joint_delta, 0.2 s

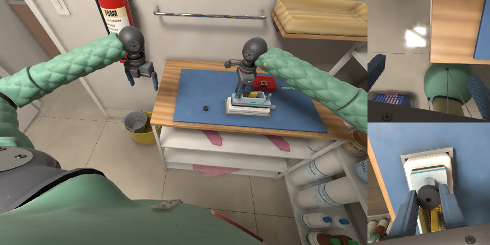R joints 66 33 -73 103 -109 97 140, 755 -71 151, 0 0 -100, 96 27 0, 28. L joints 41 64 -43 125 74 -102 51, 608 360 197, 0 0 -100, 0 -100 0, 110. Torso joints 766. Base. Camera 133 24 693, 54 16 -82, 29 -96 0

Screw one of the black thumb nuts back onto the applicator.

R491497511499493508607490 B500500500
